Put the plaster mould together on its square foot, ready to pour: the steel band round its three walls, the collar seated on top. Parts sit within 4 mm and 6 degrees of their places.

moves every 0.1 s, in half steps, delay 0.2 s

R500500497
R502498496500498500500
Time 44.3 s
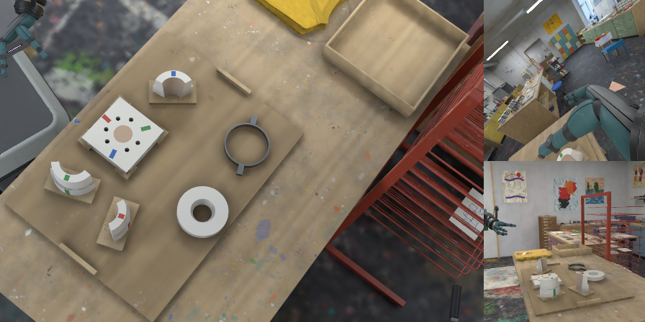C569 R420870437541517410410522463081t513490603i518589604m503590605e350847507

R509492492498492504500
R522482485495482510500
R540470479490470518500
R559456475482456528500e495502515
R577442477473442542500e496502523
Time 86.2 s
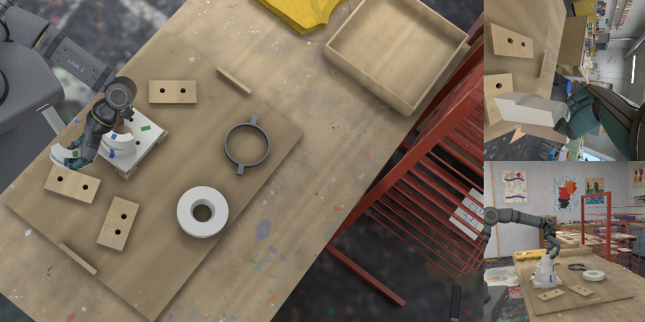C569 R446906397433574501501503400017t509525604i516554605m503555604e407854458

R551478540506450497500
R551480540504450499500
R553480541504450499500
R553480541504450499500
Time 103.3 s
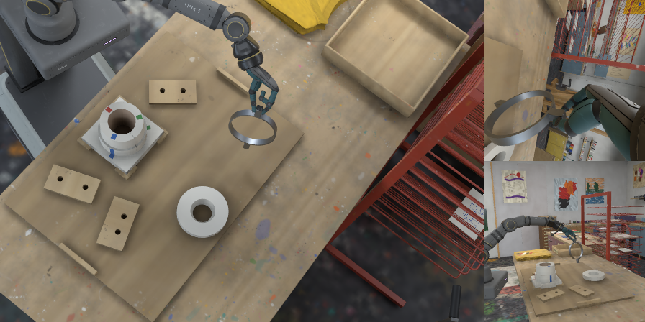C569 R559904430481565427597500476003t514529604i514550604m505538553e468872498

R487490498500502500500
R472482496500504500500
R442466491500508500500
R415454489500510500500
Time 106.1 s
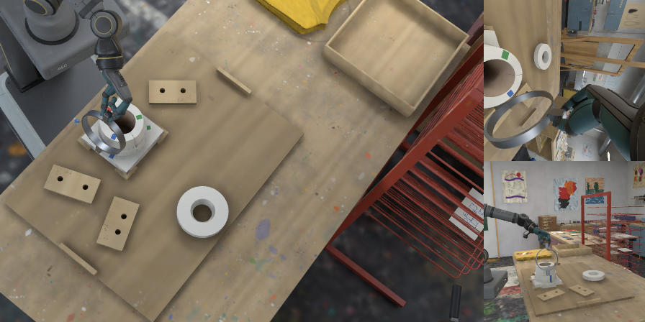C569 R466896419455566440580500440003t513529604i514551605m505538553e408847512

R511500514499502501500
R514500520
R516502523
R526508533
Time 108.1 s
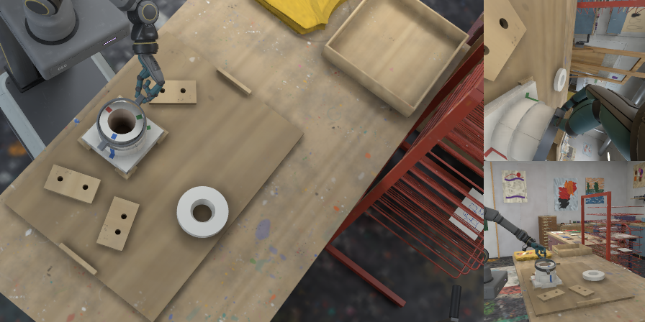C569 R485923443453565440579500439002t512530603i514551605m505538553e423847510

R501540501
R501538501
R501536501
R501532501t507530484
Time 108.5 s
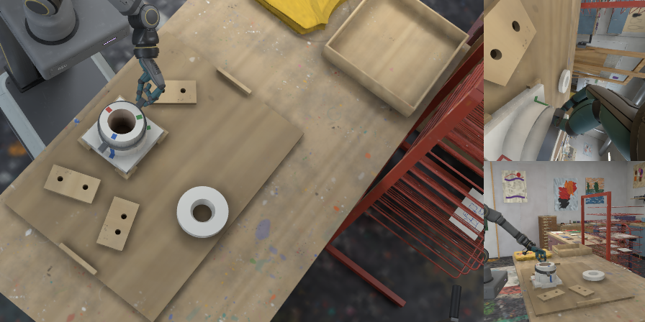C569 R485929444453565440579500439002t511530603i514552605m505538553e427847508

R500526500
R499522499
R499516499
hold
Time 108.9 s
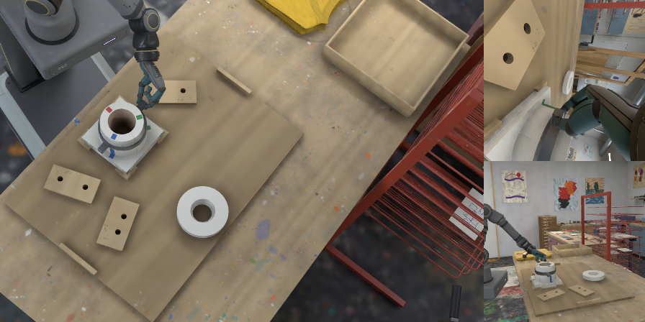C569 R485934444454565440579500439002t513530603i514552605m505538553e431848507

R499504499
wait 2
R499502499t503523489i503477489
R499504499t501508497i501492497
Rt500499500i499500500
R500502497t500499500i499501500
Rt501498500i500501500
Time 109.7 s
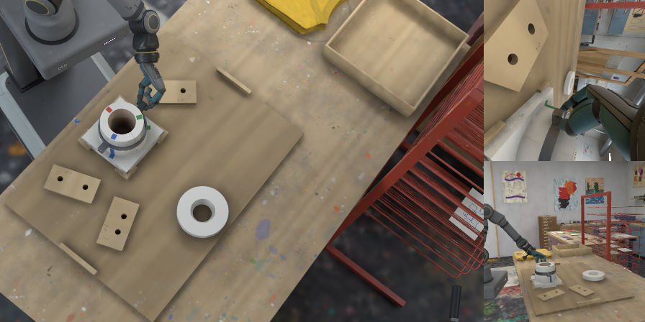C569 R485936444454565440579500439003t513530603i515552605m505538553e433848507

Rt501498500i501502500
R499498499t500494500i500504500m500500501
R499498499t500493500i500505500m500499505
Rt500495501i499502500m500498506
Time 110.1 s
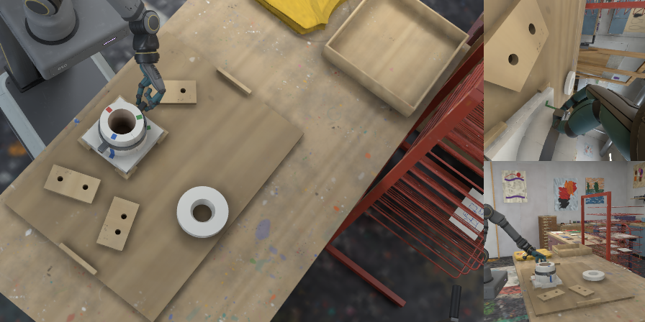C569 R485936444454565440579500439007t513526604i514555605m505538553e433848507

Rt500498501m500499506
R500492500t500494501i499505500m500500505
R504478504t500489500i500511500m500500502
R510454502t500486500i500514500m500500502
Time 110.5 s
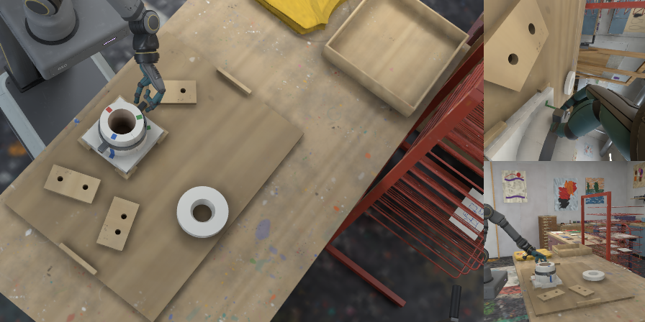C569 R485936444454565440579500439014t513521604i513558605m505536559e433848507

R514424492m500500502
R525414465502500496500
R539424428503500494500
R552450395502498493500
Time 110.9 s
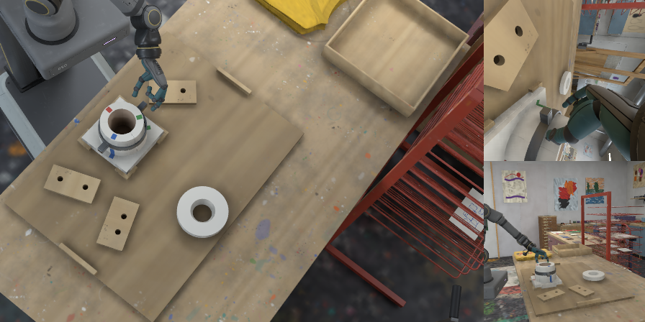C569 R487928444454565440579500439034t513508605i513571605m505536562e429847508

R560480374502498493500
R563506366500498492500e589528457
R562524364502498490500
R563536366502498490500
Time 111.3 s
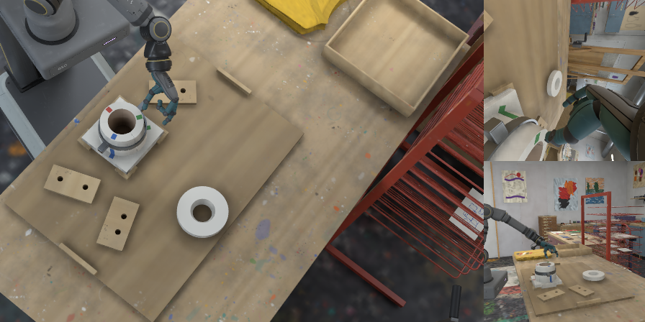C569 R495921429456568441579498439035t513506605i513572605m505536562e433848505

R562544367502498490500
R560552369502498490500
R560560371502498490500
R556562381500498492500
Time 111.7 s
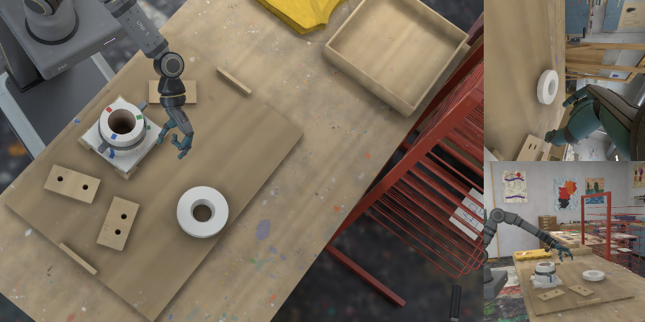C569 R505925410459571442579496439036t513506605i513572605m505536562e448855496

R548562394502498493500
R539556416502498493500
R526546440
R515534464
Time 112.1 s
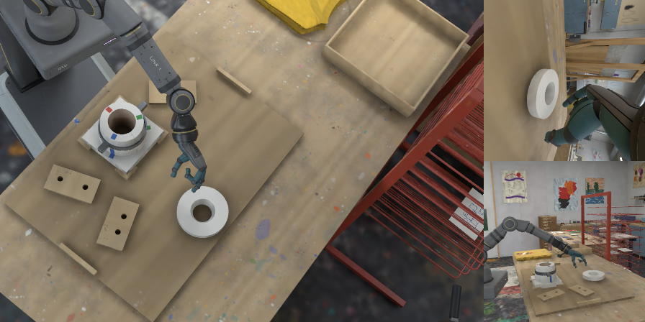C569 R515936389463573443579493439036t513506605i513572605m505536562e459869483

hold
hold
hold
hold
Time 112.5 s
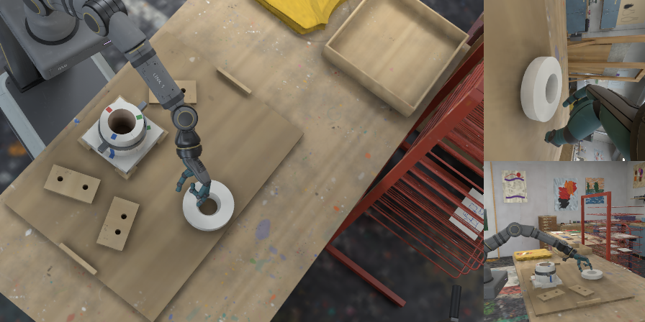C569 R518941383464574443579492440036t513506605i513572605m505536562e462877477

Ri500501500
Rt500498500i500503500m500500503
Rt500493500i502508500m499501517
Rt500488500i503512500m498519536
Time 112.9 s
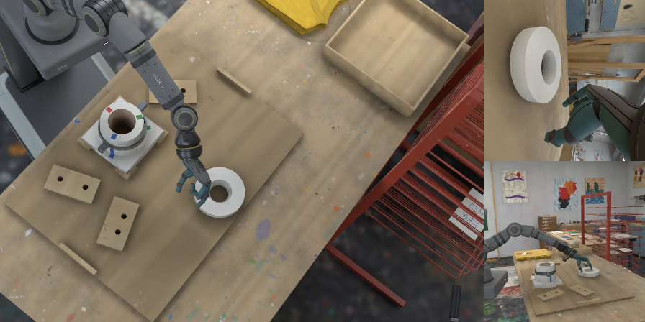C569 R518941383464574443579492440036t513506605i513573605m505536562e462877477

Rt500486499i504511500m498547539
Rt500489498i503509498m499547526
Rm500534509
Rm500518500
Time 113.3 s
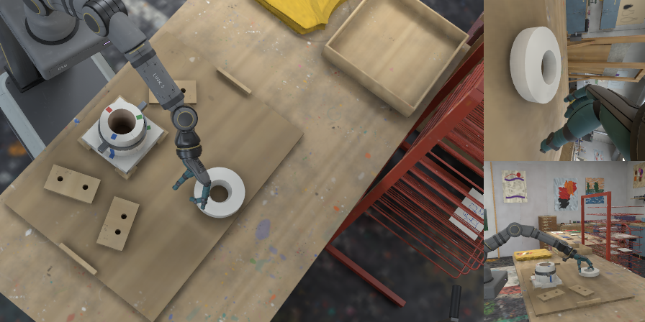C569 R518941383464574443579492440068t513493604i516586605m503562603e462877477

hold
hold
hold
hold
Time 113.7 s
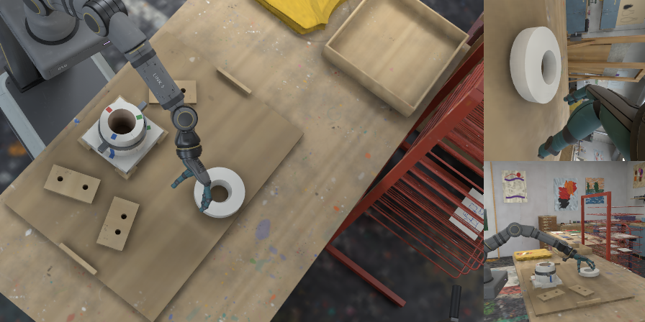C569 R518941383464574443579492440081t513489603i517586605m503588605e462877477

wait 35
R507496507t500509502i500497501m500497500
R514494517t500514502i500491501m500491500
R530488538t500515501i501489500m500488500
R542486554t500507500m500488500
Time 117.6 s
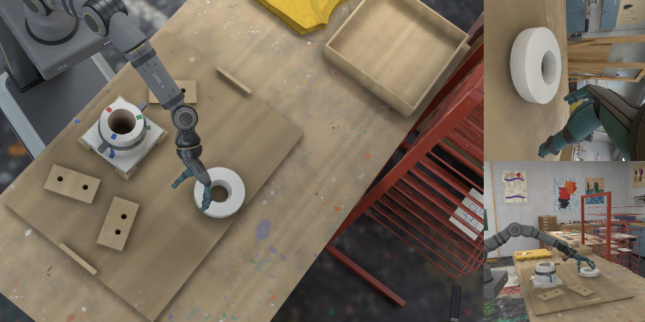C569 R518941383464574443579492440081t513493604i517586605m503588605e462877477

R551488562t500503500m500495500
R549496561t500502500i500501499m500495500
R537506548500502500500t500503500i499500500m500499500
R523514530t500510500i500495501m500498500
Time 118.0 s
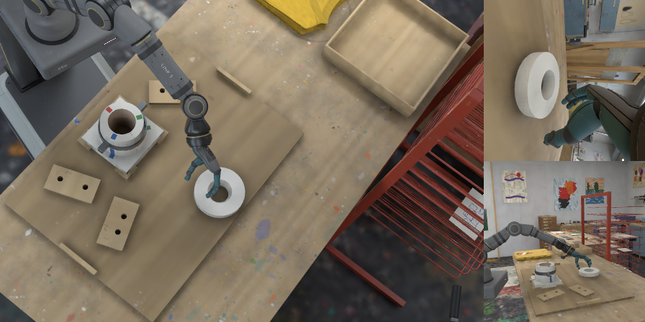C569 R525939392464574443579492440060t513503605i518575605m503576605e464876480

Rt500501500i500497500m500498500
R503506506t500507500i500495500m500497500
Rt500496500i500500499m500499500
Ri500501500
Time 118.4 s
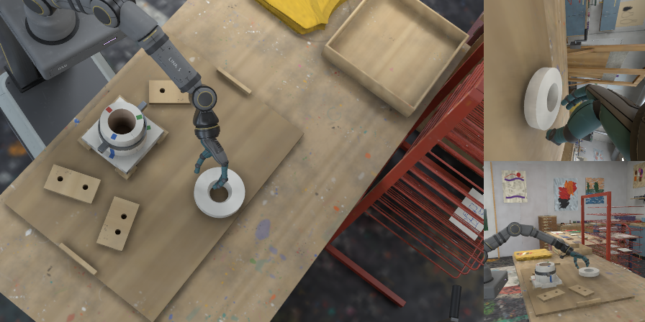C569 R529941397464574443579492439052t513509605i518573606m503574605e466877483

hold
hold
R499508499
R499516499
R499530499499498499500
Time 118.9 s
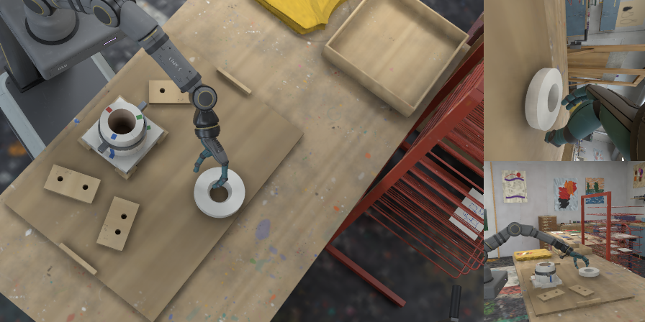C569 R529941397464574443579491439055t513506605i518573606m503573605e467877483

R499540499
R499546499
R499546499
R499538499
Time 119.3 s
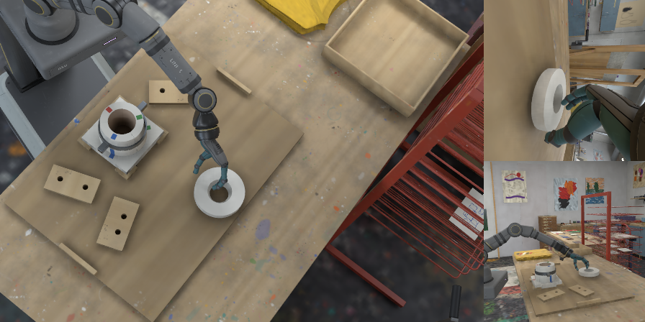C569 R529945397465574442579491440055t513506605i518573606m503573605e468879484

R499526499
hold
hold
hold
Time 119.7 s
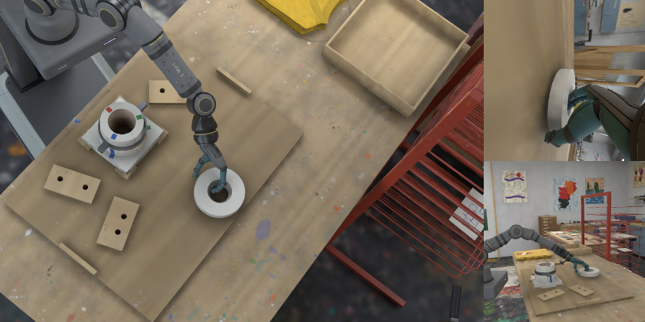C569 R529952397465574442579491440055t513506605i518573606m503573605e470882484

hold
Rt500505500i500495500m500494500
Rt500510500i500490500m500489500
Rt500511500i500489500m500488500
Rt500511500i500488500m500488500
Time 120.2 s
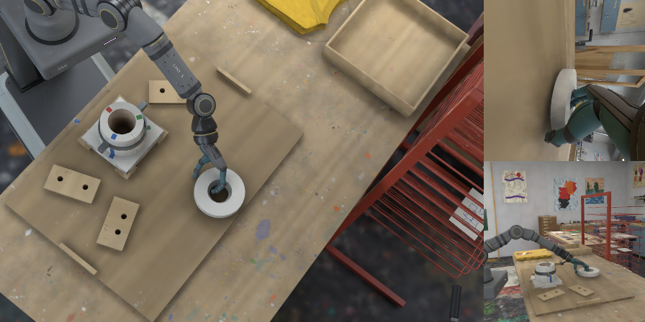C569 R529952397465574442579491440051t513507605i518571606m503571605e470883484

Rt500500499i500493500m500499500
Rt501512497i500493498m500496498
Rt502526493i499486496m500493497
Rt503536488i499480493m500490496
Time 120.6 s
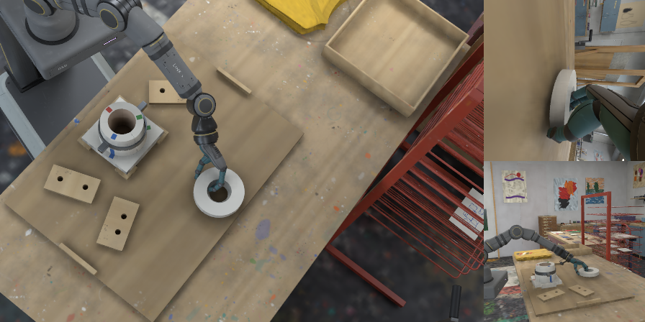C569 R529952397465574442579491440038t513512605i518563606m503563606e470883484

R500496500t503534489m500489497
R499492499t503535488i500477493m500486496
R497480500503500500500
R497468500
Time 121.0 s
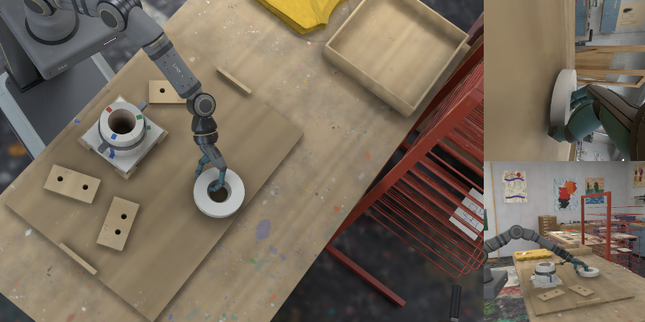C569 R529952397465574442579491440036t513514604i517562605m503563605e470883484

R497456500
R499448501
R500448500
R500458500
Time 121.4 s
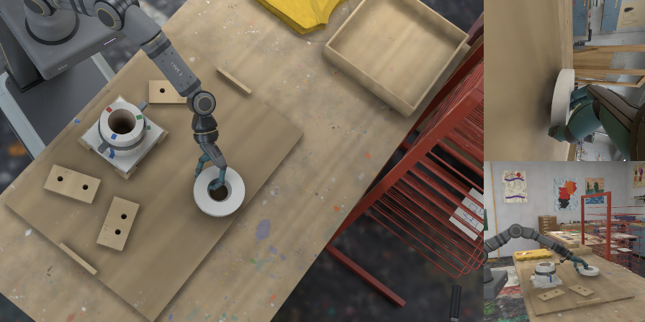C569 R529948397465574443579492440035t512514604i518562605m503563605e469880483

R499470499
hold
hold
hold
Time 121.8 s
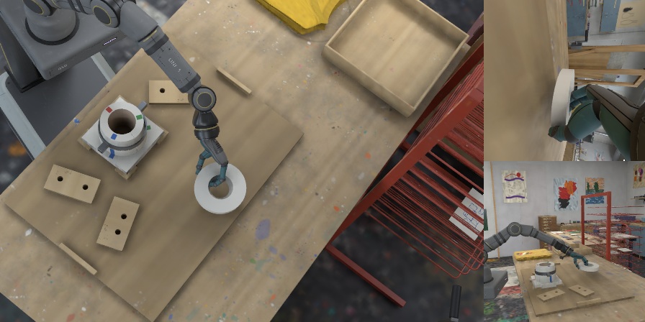C569 R529942397465574443579492440035t512514604i518562605m503563605e467877483

hold
R496486504499502499500
R487472510499504499500
R467456523499510499500
R445444538497516497500
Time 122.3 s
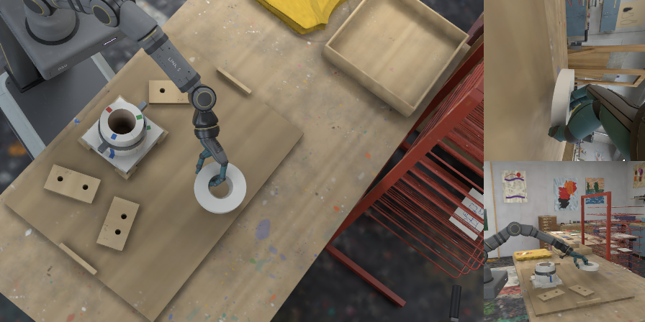C569 R529941397464574443579492440035t512514604i518562605m503563605e466877483

R422436554496522498500
R408436565496526498500
R395440572494530500500t505535488
R388444576494532500500
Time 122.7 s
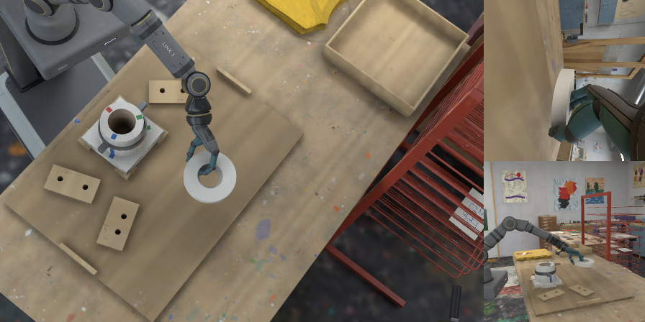C569 R520932404460574445574490433035t512514604i518562605m503563605e462869489

R385450579494534500500
R383454580494534500500
R383460580496534501500
R383464580496534501500
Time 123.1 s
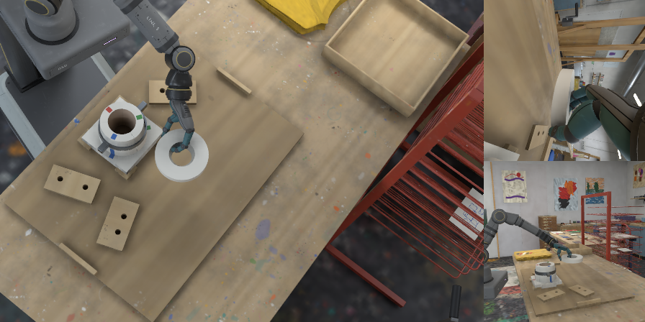C569 R502924416452572451561488422035t512514604i518562605m503562605e452857499

R385470579496534501500
R389478578496534501500
R402490568496530501500
R416502557496524501500
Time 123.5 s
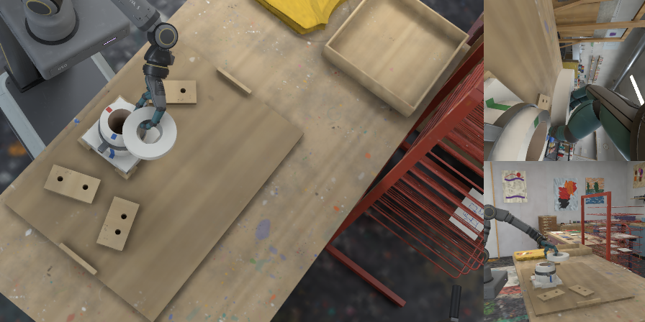C569 R483918429443571459546486412035t512514604i518562605m503562605e438850505

R441512539496518501500
R463516524
R483514511499506501500
hold
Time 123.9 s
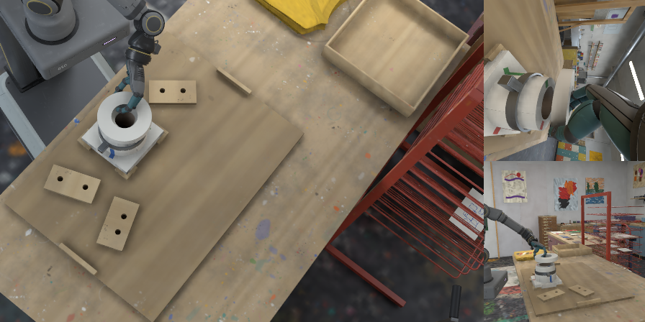C569 R470919438438570465535484408035t512514604i518562605m503562605e428847508

hold
hold
hold
R500504500
R501508499499500501500
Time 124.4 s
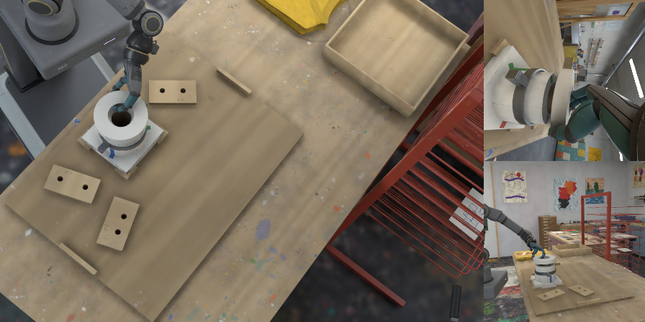C569 R469920439437570466533484407035t512514604i518562605m503562605e428847508

R500514497t506535488
R500516497500500503500
R500518497
R499516499
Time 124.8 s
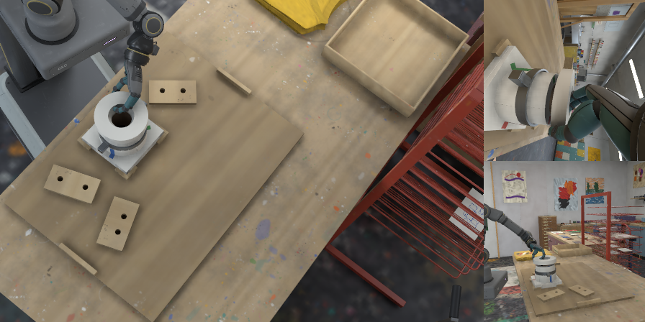C569 R469922439437569465533484407035t513514604i518562605m503562605e429847508

R499514499
R499510499
hold
R501502499
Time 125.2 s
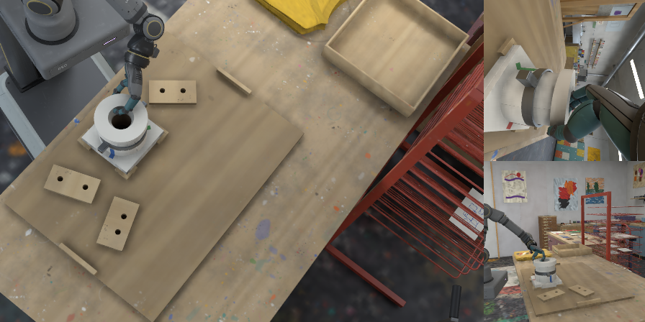C569 R469925439436569466533485407035t515514604i518562605m503562605e431848507

hold
hold
hold
R499502499t503527492i499483495m500491497
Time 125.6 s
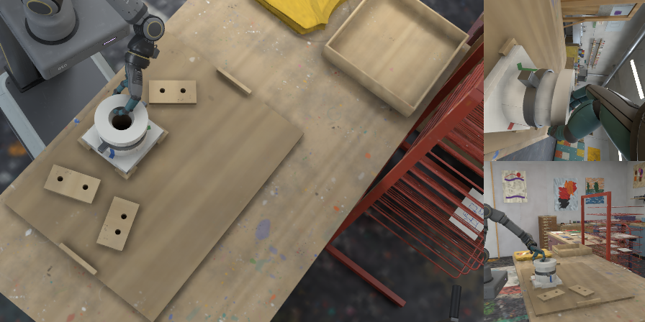C569 R469925439436569466533485407035t514514604i518562605m503562605e432848507

Rt501510499i500494499m500497499
Rt500499500i500501500m500501500
Rt501499500i500501500m500501500
Rt501498500i500502500m500502500
Rt501498500i500502500m500502500
